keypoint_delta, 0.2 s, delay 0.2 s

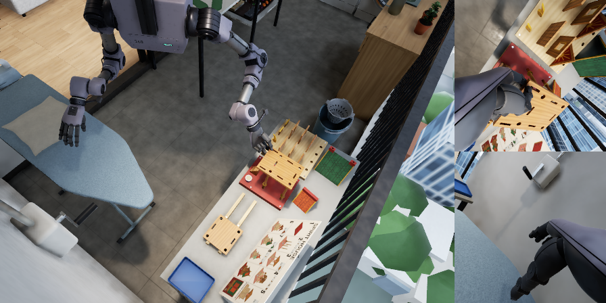R -589 1121 739, -14 91 -38, 0 -39 -92, 96, tips 15 -12 123, 26 105 124, 5 106 125, -16 106 122, -40 102 103. L 287 1172 728, 69 15 -71, 6 -99 -15, 2, tips 27 -72 103, 24 -90 125, 5 -88 126, -11 -37 59, -27 -36 55. Base. Camera 1381, 5 85 52, 100 -6 0

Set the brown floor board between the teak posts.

R500500500t500500500i500500500m500500500r500500500l500500500 L498515501498496498501487497t501489487i499513500m500509499r500500500l500500500
